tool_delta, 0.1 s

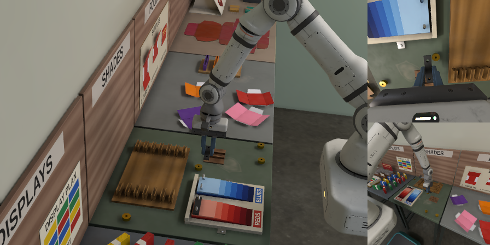R 132 999 1511, 0 100 0, -99 0 16, 17. Base. Camera 1067, 3 51 86, 100 -5 0

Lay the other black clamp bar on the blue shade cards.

R550500487500501500483 B500500500
